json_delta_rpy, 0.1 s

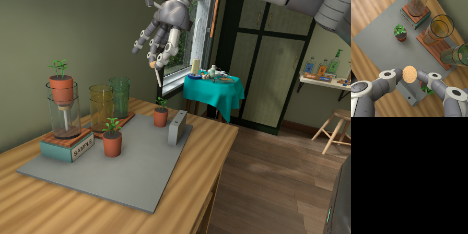R 681 -84 282, 12 34 -93, 94 -35 -1, 23, tips 0 -24 176, 30 110 168, 0 22 178, -30 112 167. Camera 211 411 413, 55 -73 -42, -77 -64 10

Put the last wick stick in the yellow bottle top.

{"arm": {"position": {"x": 11.9, "y": 9.1, "z": 0.3}, "rotation": {"roll": 0.2, "pitch": -1.6, "yaw": -6.5}, "grip": 0.06}}
